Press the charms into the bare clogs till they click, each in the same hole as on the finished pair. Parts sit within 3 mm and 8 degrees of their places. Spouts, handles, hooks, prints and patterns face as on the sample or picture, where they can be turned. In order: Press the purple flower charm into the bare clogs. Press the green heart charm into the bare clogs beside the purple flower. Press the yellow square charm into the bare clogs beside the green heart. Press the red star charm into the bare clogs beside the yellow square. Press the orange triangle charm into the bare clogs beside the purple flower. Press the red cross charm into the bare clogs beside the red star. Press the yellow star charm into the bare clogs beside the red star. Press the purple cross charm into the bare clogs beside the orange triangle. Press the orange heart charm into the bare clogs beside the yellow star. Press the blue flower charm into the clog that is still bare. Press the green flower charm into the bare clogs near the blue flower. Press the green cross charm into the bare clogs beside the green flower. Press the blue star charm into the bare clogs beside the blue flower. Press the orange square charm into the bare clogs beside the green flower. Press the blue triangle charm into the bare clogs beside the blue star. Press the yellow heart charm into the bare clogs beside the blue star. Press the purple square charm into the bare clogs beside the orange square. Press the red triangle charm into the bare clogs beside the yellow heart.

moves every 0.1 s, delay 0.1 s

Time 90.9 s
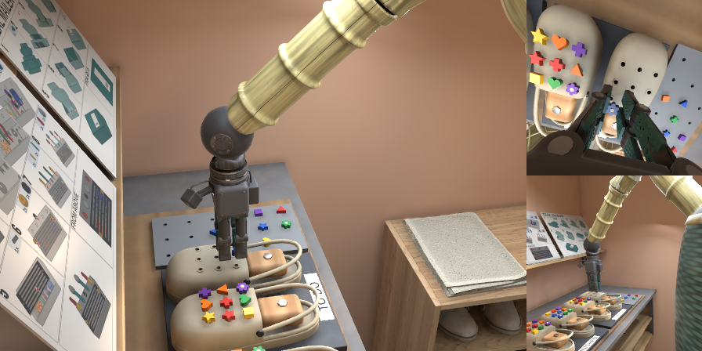C532 R487682486501600501481500598019e574543472

hold
hold
R500504501
R500509501
R500511500
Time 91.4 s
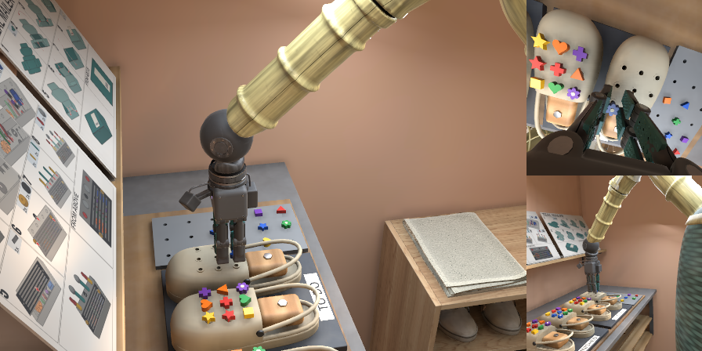C532 R486683485500600500481500598019e573543472

R500510500500500500510
R500505500500500500507
hold
hold
R500499499
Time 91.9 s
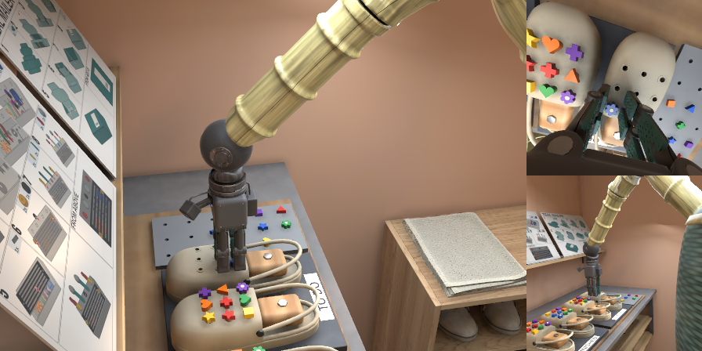C532 R486687486500600500481500598026e571545472

R500495499
R500490500500500500474
R501492500
hold
R500500500
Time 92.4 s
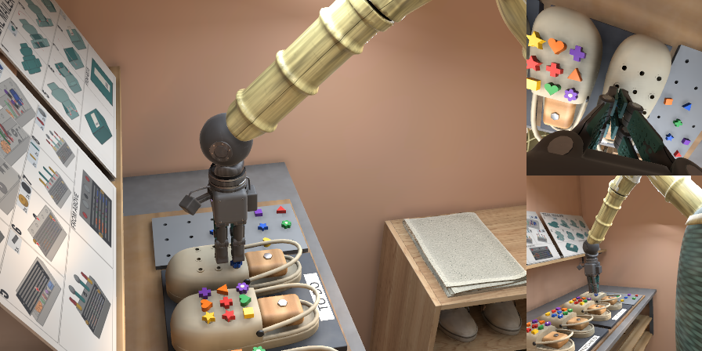C532 R486684486500600500481500598000e572544472

R499501500
R498503499
R497507499
R497510499
R499511500
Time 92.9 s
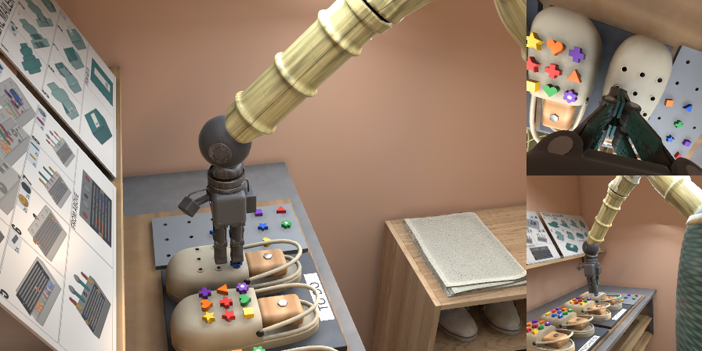C532 R486686485500600500481500598000e571545472

R500513500
R500516500
R500517500
hold
hold
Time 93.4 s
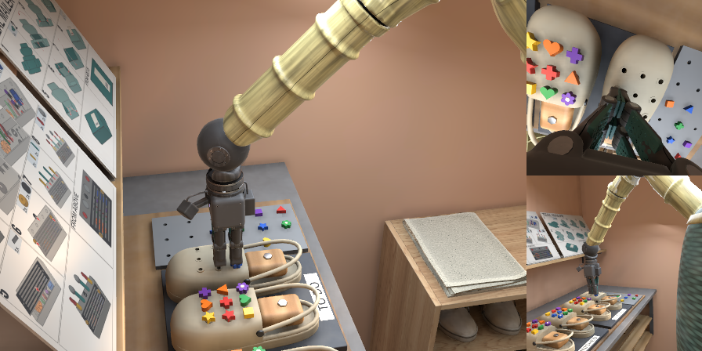C532 R485687485501600501481499598000e570546472

R500505500499500501500
R501494502499500501522
R506489512
R512488524500498501500
R518490537500497501500
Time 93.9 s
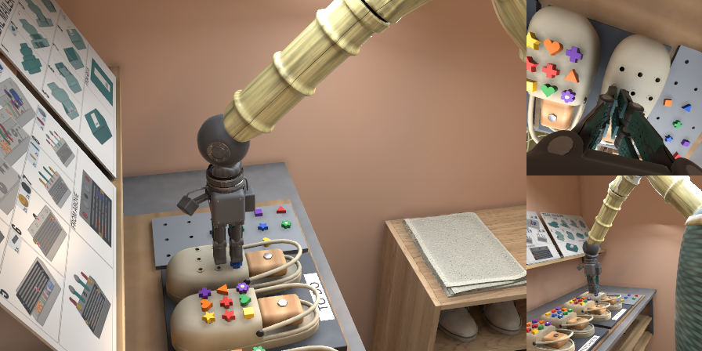C532 R486685487501600500481500598014e572544474

R520493545500497500500
R521496547500497500500e514492529
R522498547500497500500
R522503547500497499500
R521509547501497499500
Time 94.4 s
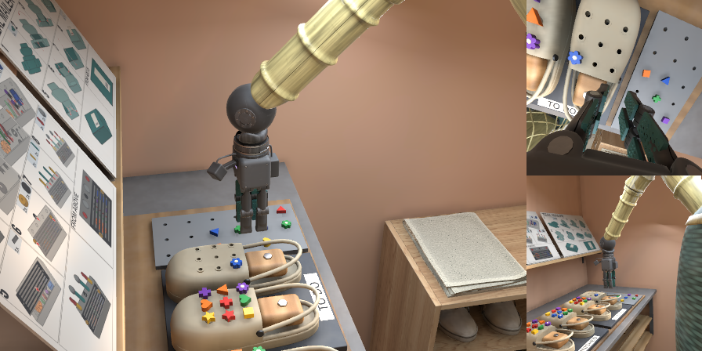C532 R497681510500600500476500597028e580539490

R520519544501497500500
R519526540501497500500
R517530536500497500500
R514532531500498500500
R510527522501498500500
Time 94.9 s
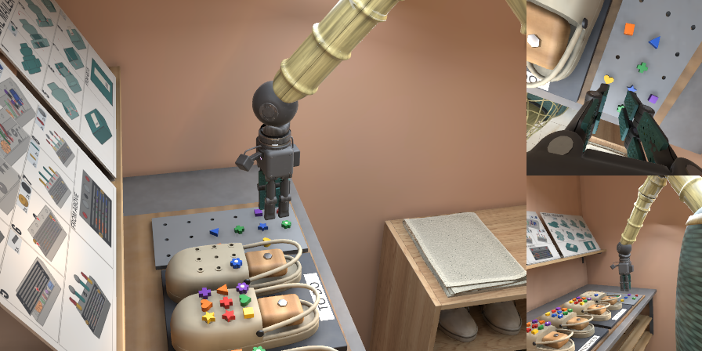C532 R508692533500600499470501595028e582543508

R507519514
R504508506501499500500
hold
hold
hold
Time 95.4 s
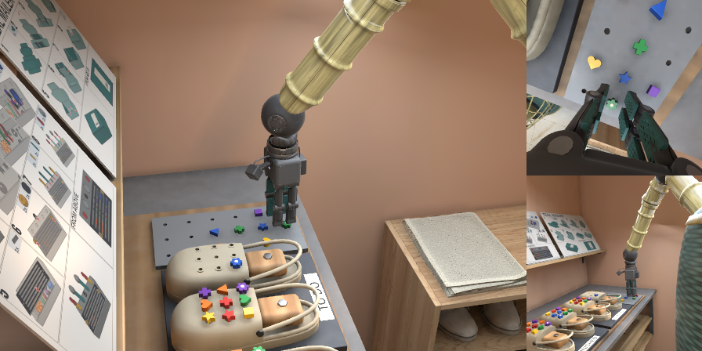C532 R511701541500600500468500595028e580548515

hold
hold
R500506499
R500512499500501500500
R500513500
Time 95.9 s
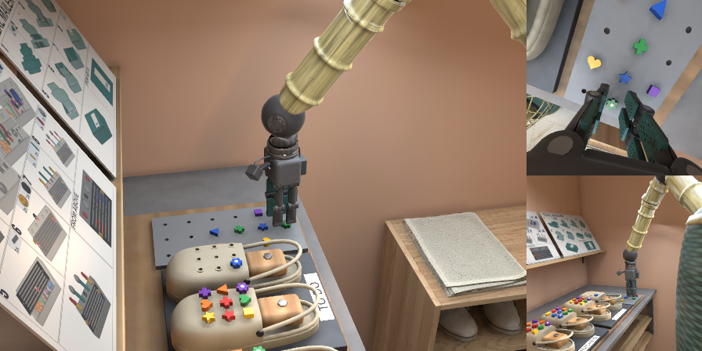C532 R511702540500600500468500595028e579548515

R500508500
R500503500
hold
R500500499
R500500499500500500486
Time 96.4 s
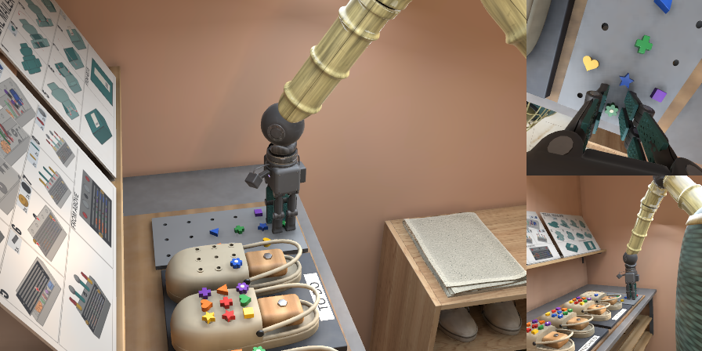C532 R511706541500600500469500595028e577551515

hold
hold
hold
R501498500
R501492500500500500493
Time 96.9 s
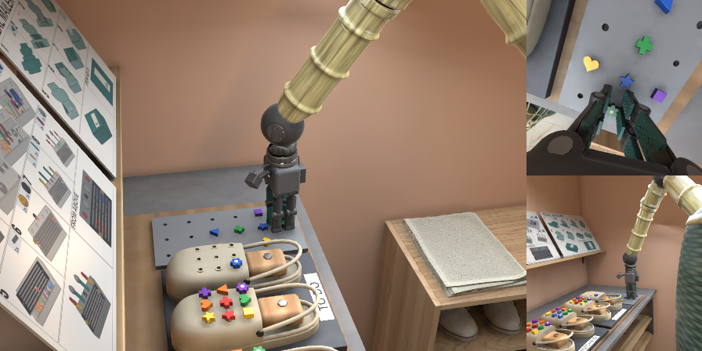C532 R511706540500600500469500595019e577551515

R499484498
R495477492500501500504
R490473485500502500500
R484467477500502500500
R480463471500503500500
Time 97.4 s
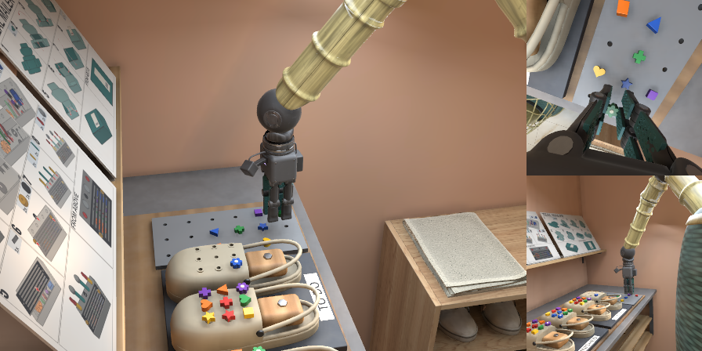C532 R508695536500600500470500595019e580546511

R477464466500503500500
R475471463500503500500
R472481460500504500500
R471490457499504500500e486503467
R472498458499503500500
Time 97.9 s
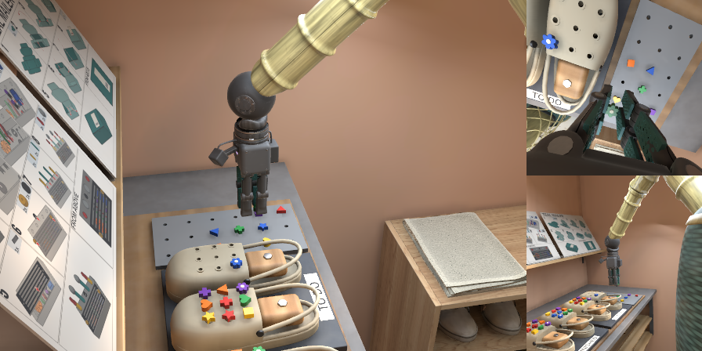C532 R494680517500600501477500597019e580541495

R473503460500503500500
R479507470
R486507480499502501500
R494505491499501501500
R499501498
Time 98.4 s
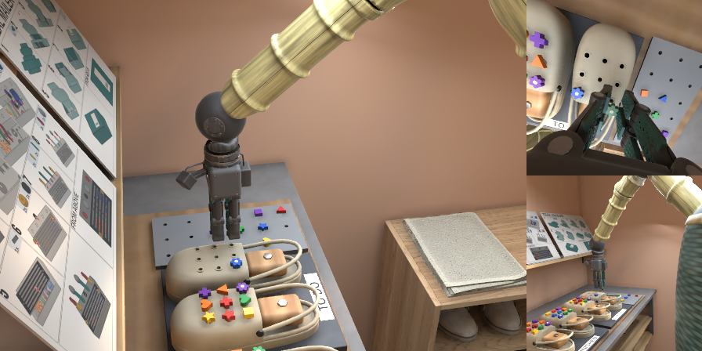C532 R483682501500600500481500598019e572545482

hold
hold
R499504499
R499509499
R500511500
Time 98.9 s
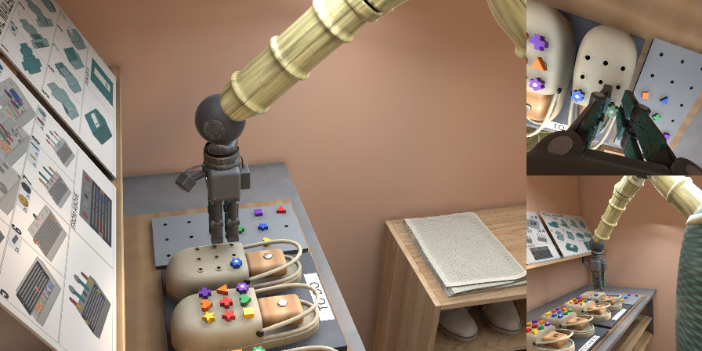C532 R483684500500600500481500598019e571546482

R500510500500501500510
R500505500500501500507
hold
hold
hold
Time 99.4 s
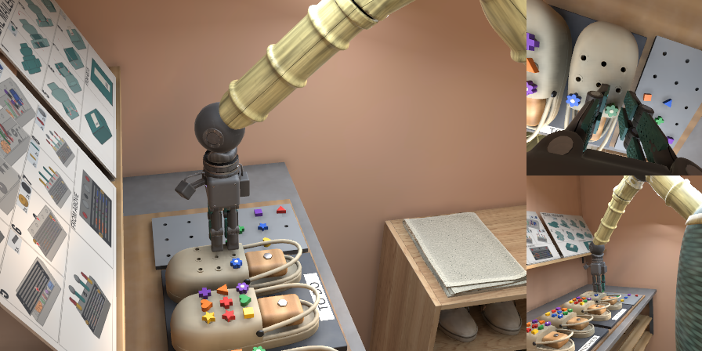C532 R483687501500600500482500598026e569548482

R500495499
R500491499500499500474
R500492500
R501497500500500500500
R500500500
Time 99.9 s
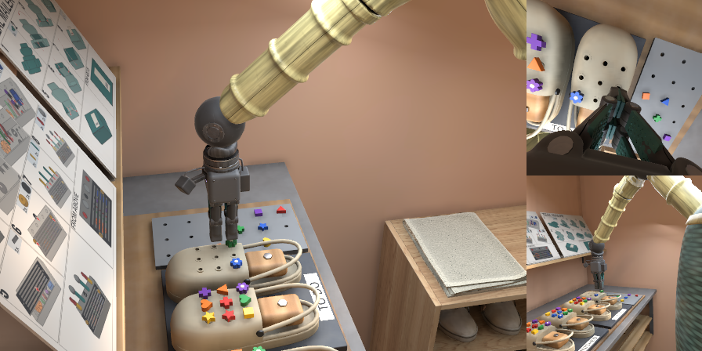C532 R483684500500600500481500598000e570547482

hold
R499503499
R499507499
R499510500
R500511500
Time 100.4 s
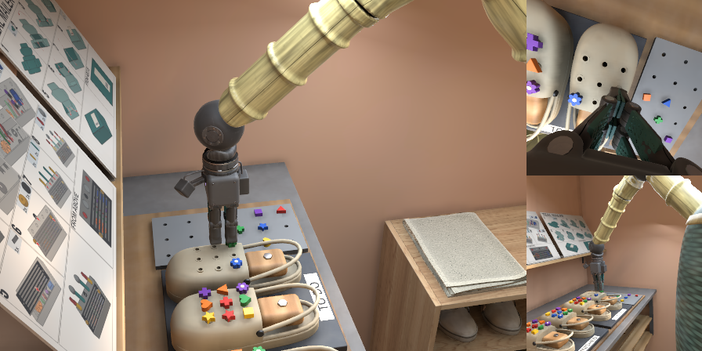C532 R482686500500600500481500598000e569547482

R500512500
R500516500
hold
R500516500
hold
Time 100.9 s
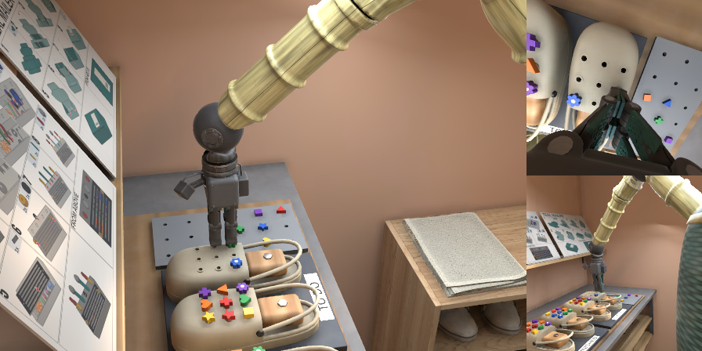C532 R482687500501600500481500598000e568548482

hold
R500504500
R500493502500500501523
R501488512500499501500
R503487523500498501500
R504494537500496500500
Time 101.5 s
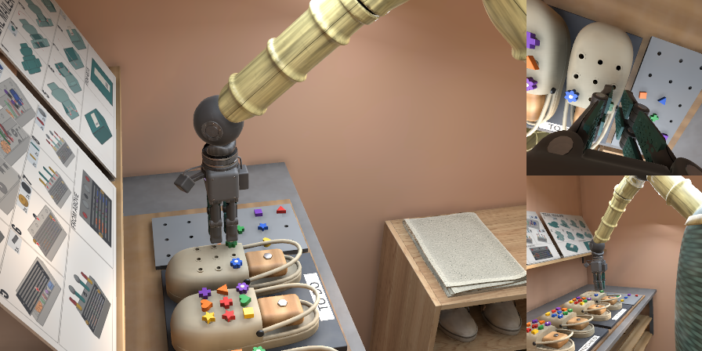C532 R483684504500600500480500598028e570547483

R504504546500495500500
R503517548500496500500
R504527545500496500500
R503532537500496500500
R503531529500496500500
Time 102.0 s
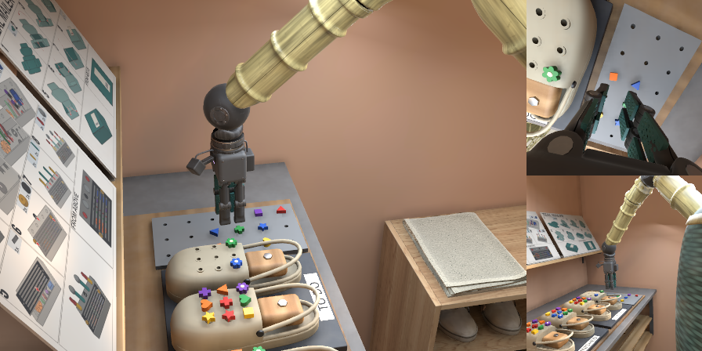C532 R485691527500600500472500596029e570551500

R502524520501496500500
R501516513
R500507505500499501500
hold
hold
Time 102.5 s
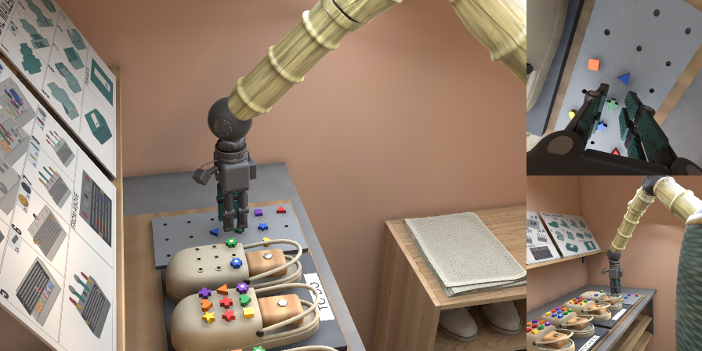C532 R485701536500600499468501595029e567558510

hold
hold
hold
R501506500
R501512500
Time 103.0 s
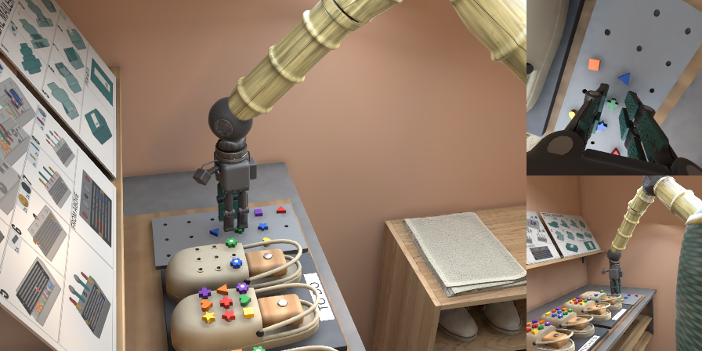C532 R485701535500600500468500595029e567558510

R500513500
R499508500
R500503500
hold
R501500499500501500486
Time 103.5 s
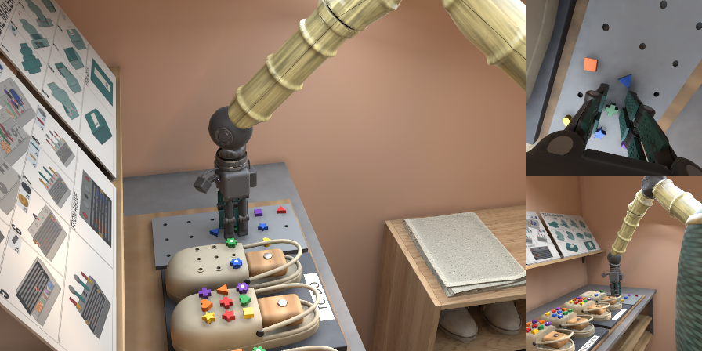C532 R485705536500600500468500595029e565561511

hold
hold
hold
R500498500
R500491500501500500493
R500484498501500500504
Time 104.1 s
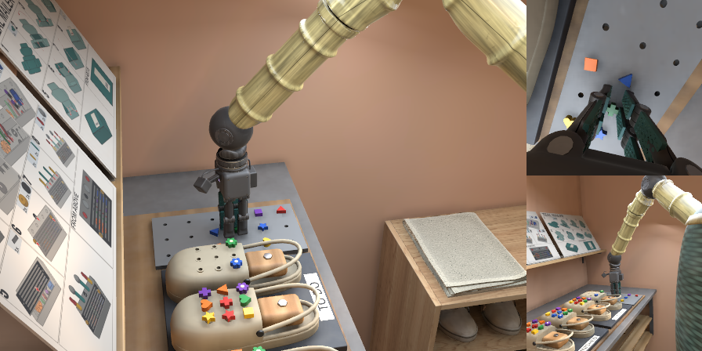C532 R485705536500600499469501595020e565561510

R500479492
R500476485500502500500
R500471476500503500500e509481477
R499465469500503500500e512479473
R499462464500503499500e514478471
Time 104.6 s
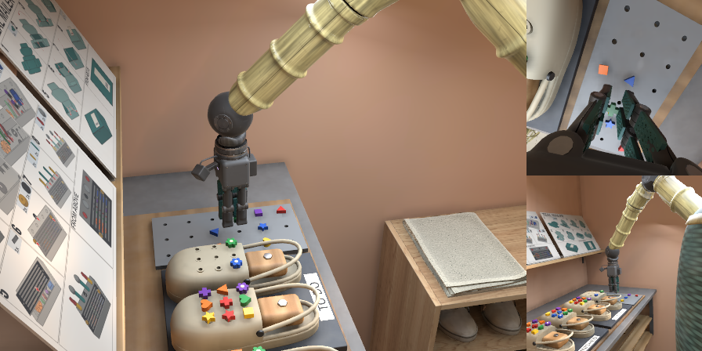C532 R485694530500600500471500596020e569553504

R500463460499503499500e513479469
R500475455499503500500e509483468
R499489451500504500500
R499501454500504500500
R499507459500503500500
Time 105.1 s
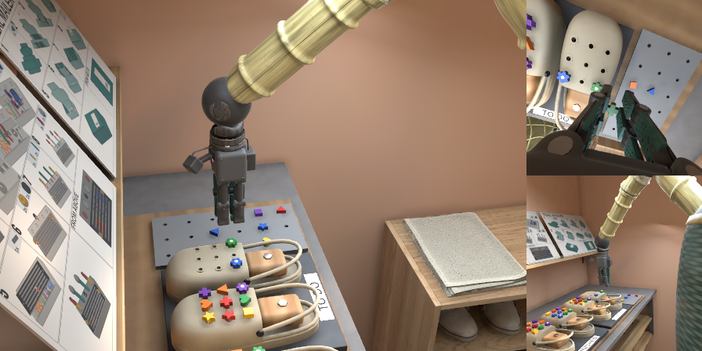C532 R485679507500600500477500597020e574544486

R500508471499502500500
R500506480499502500500
R500503490
hold
hold
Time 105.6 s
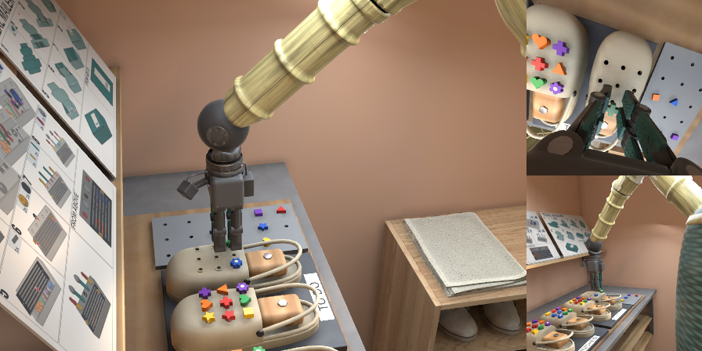C532 R485682493500600500481500598020e573544477

hold
R500505501
R500509500
R500509500
R500506500500501500510
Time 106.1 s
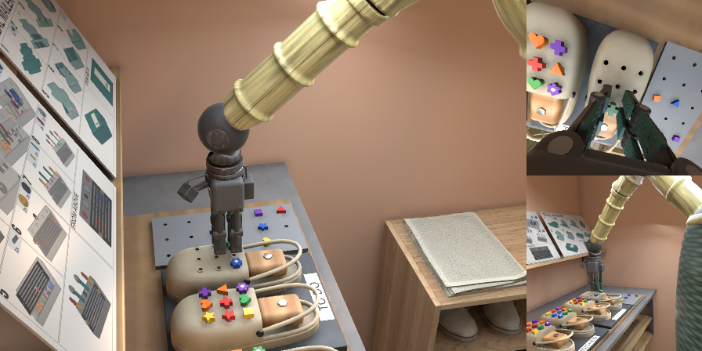C532 R485684493500600500481500598020e572545477

R500503500500501500507
hold
hold
hold
R501497500
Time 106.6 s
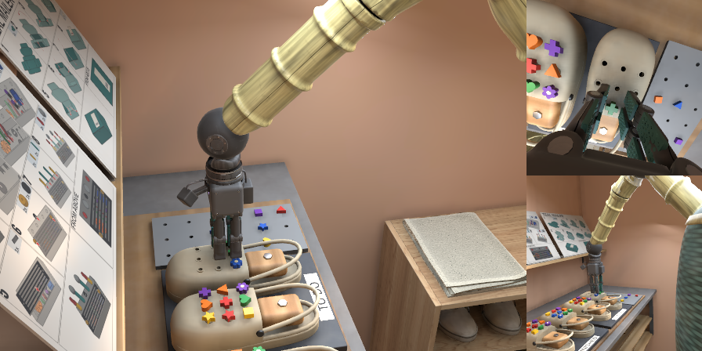C532 R484686493500600500482500598027e571546477

R500494500500499500473
R500495500
hold
hold
R500500499
R499503499
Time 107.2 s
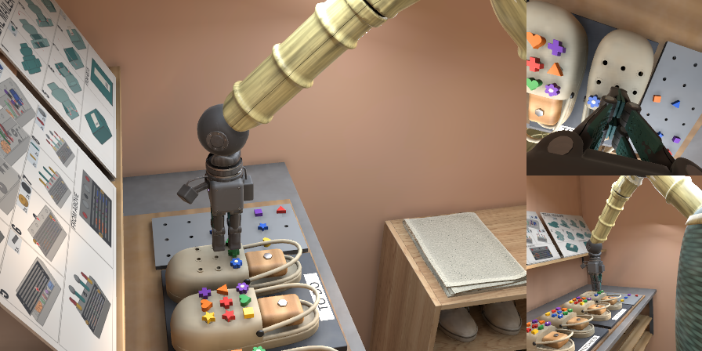C532 R484684493500600500481500598000e571545477

R498507499
R498510500
R500511500
R501513500
R500516500
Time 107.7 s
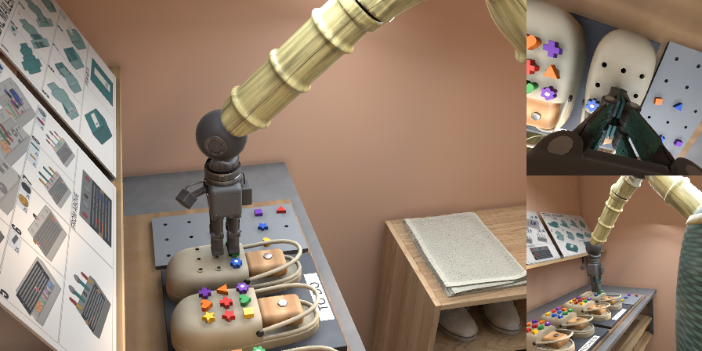C532 R484687493500600500481500598000e570547478

hold
hold
R501504500
R501493502500501501523
R504486512500502500500
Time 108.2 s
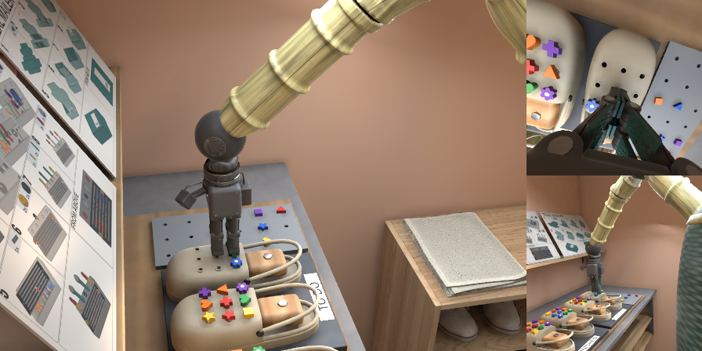C532 R484687493501600500481500598000e569547477

R508484524500503500500
R512489537500504501500
R513495546500504500500
R514502550500505500500
R514509548500505500500
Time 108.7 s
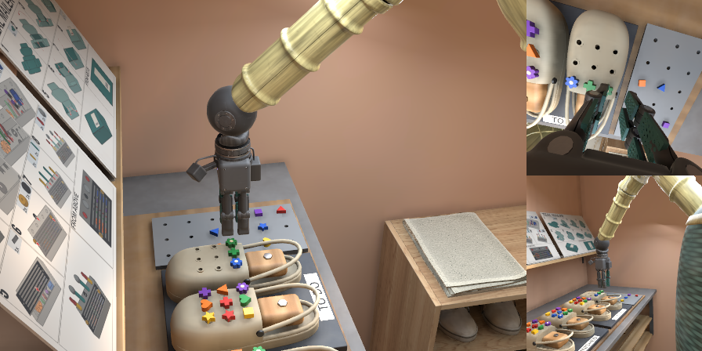C532 R488681508500600500487500599029e575543485

R513518544500505500500
R512526541500505500500
R511532536500505500500
R510532531501504500500e487518517
R507526522501503500500
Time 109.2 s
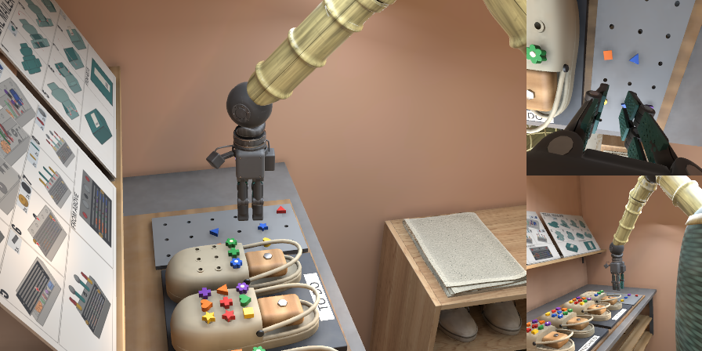C532 R495692532500600499496501600029e573548502

R505518514501503500500
R502509507
hold
R500499499
hold
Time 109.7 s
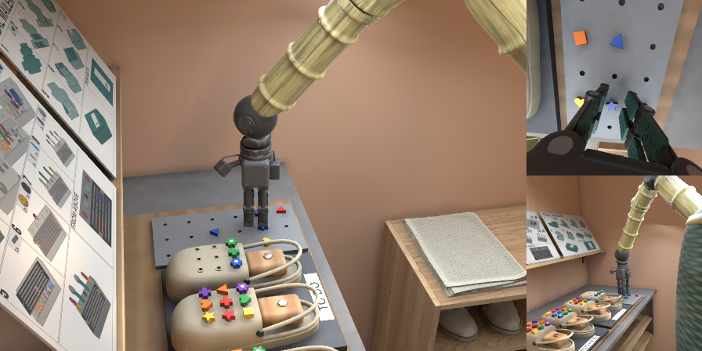C532 R497701539500600500500500600029e570553506

hold
hold
R500507499
R500513499500499500500
R500513499
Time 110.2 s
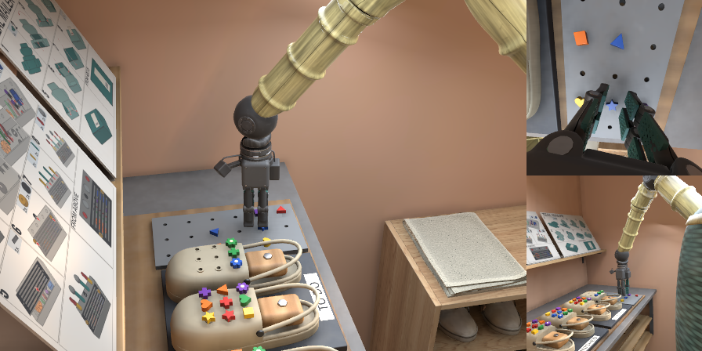C532 R498702539500600500500500600029e569554505

R500508500
R501503500
hold
hold
R500500500500500500487
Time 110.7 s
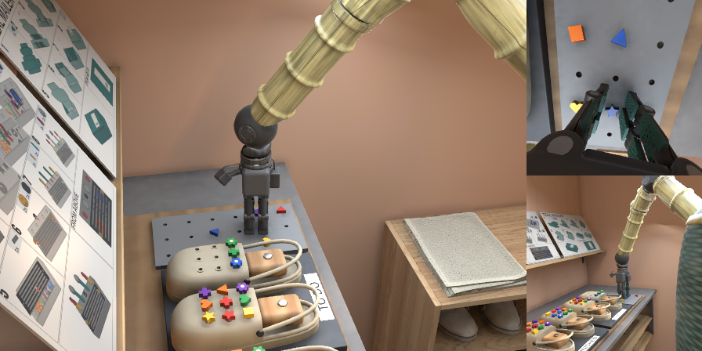C532 R498706539500600500499500600029e568556507

hold
hold
R500499499
R500498499
R500491499500500500493
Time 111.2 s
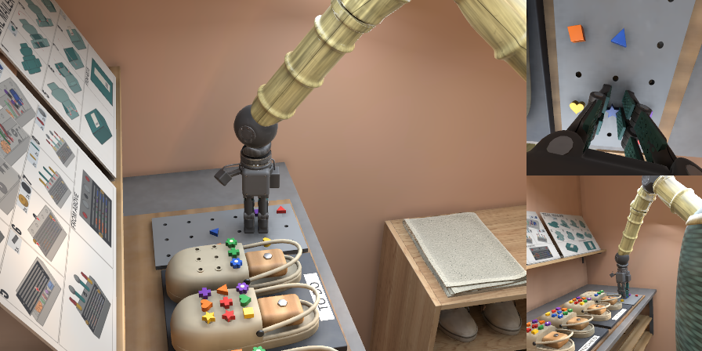C532 R498706539500600500499500600021e568556507

R500483498500500500504
R498477491500501500500
R494474483500502500500
R490467474500502500500
R489462469500502500500
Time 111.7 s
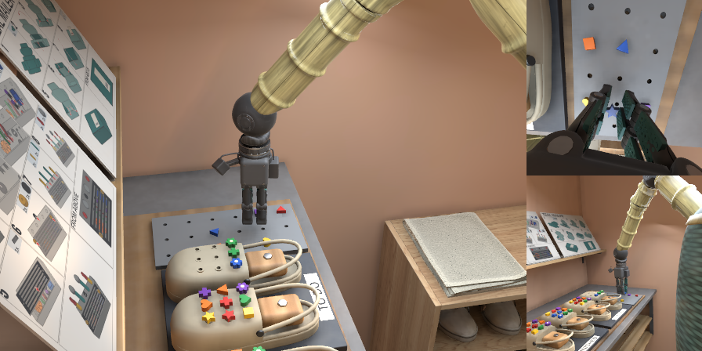C532 R496697535500600500501500600021e571551502

R488462464500503500500
R486466461500503499500
R484475457500503499500
R483484454499503500500
R482493451
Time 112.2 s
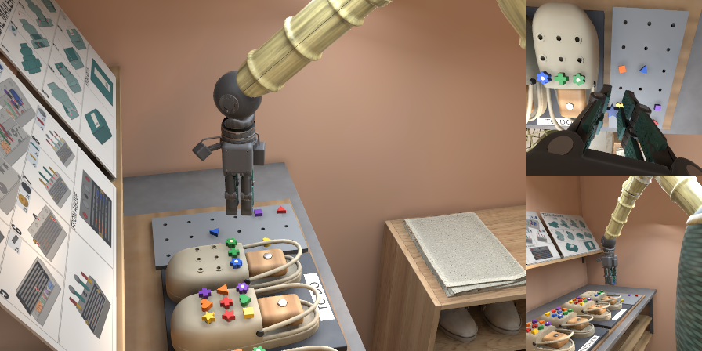C532 R489679516501600500506500600021e575543485

R482501450500502500500e490506465
R483509452500503500500e487510465
R484512455500503500500
R488511467499502500500
R492508479499501501500
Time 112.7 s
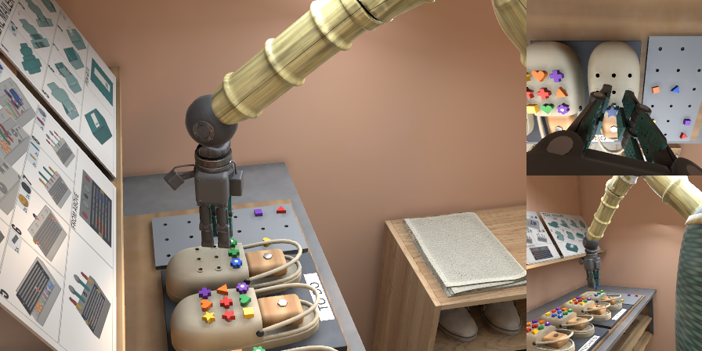C532 R480680490501600501511499599021e570546467

R496504490499501501500
hold
R501499500500500500500
hold
R500500500
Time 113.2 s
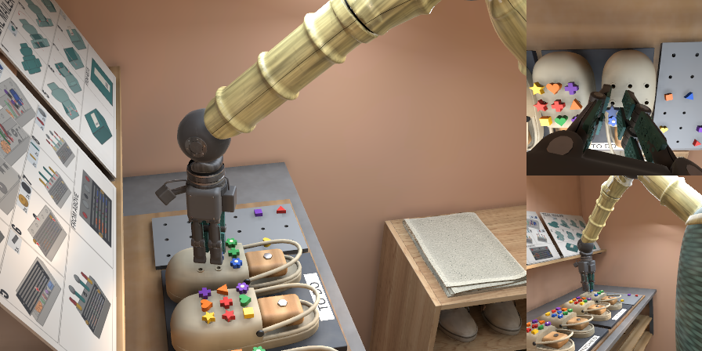C532 R477682484500600500512500599021e568548465

hold
hold
R500500500
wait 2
R500505500
R501510499
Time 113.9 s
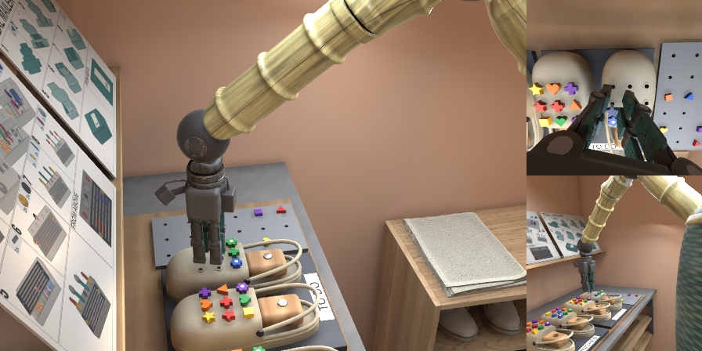C532 R477683484500600500512500599021e568548464

R501512499
R500510500500500500510
R500505500500500500507
hold
hold
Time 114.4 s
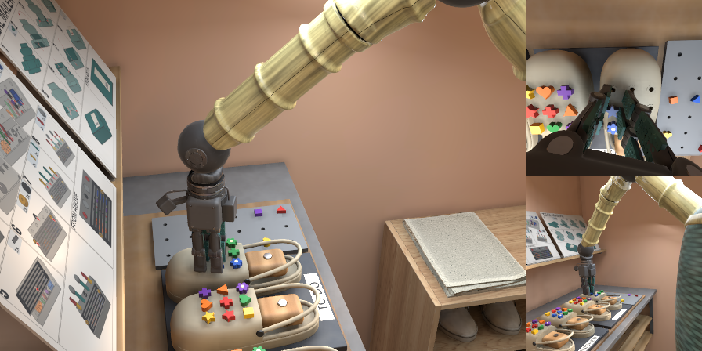C532 R477687484500600500512500599021e566551465

hold
hold
R500499500
R500494500
R500490500
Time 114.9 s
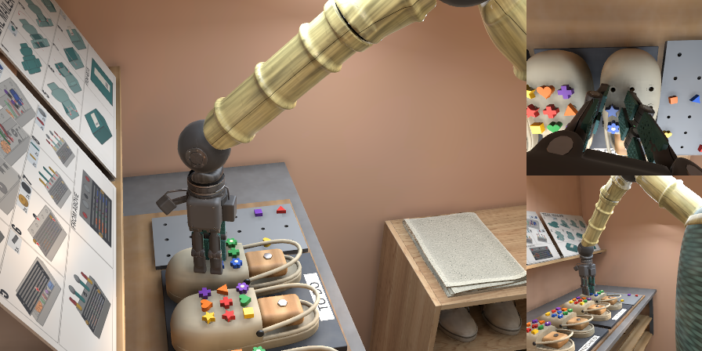C532 R477687484500600500512500599028e566550465

hold
R500498500
hold
hold
R501500499500500500472
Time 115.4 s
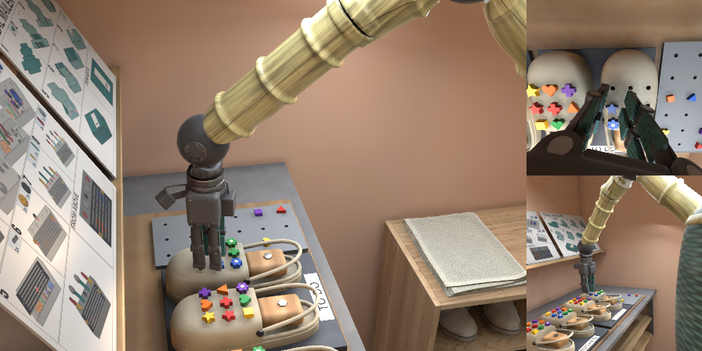C532 R477685485500600500512500599028e567549465

hold
hold
hold
hold
R500503501
R499507501
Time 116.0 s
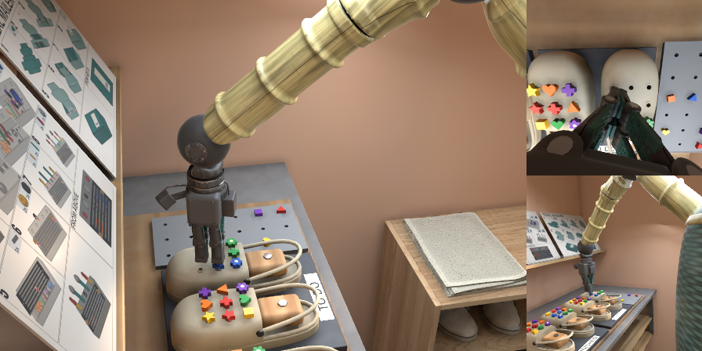C532 R477685484500600500512500599000e567549465

R499510501
R500510500
R500513500
R500516500
R500517500
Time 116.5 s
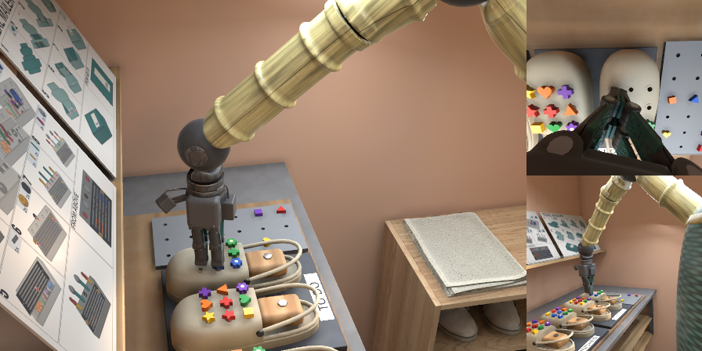C532 R477687485500600500512500599000e565551465

hold
hold
R501505500
R500494502500499501519
R500489510500496501500
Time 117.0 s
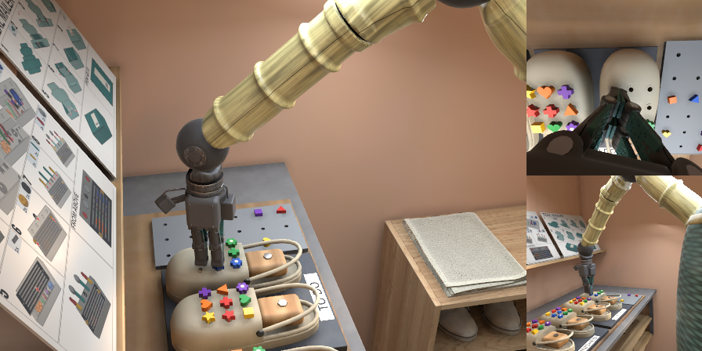C532 R477687485501600500512500599000e565551465

R499486521500492501500
R498488534500489500500
R497491543500487500500
R496495549500486500500
R497500550500486500500
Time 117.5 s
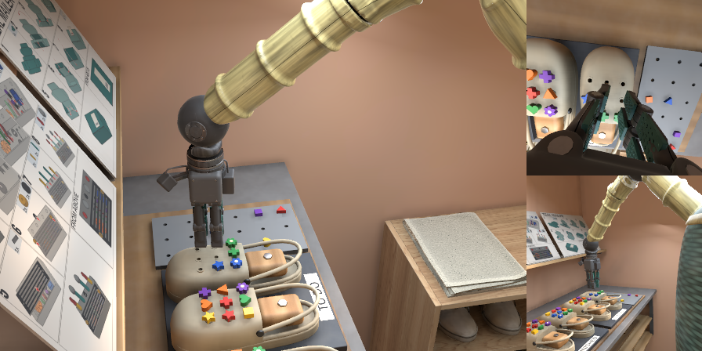C532 R476681498500600500496500600025e568549477

R497516543500486500500e493513534
R498532532501486500500e488520528
R498539519501486500500e487521523
R499536508500487501500e488519517
R501528503500489501500
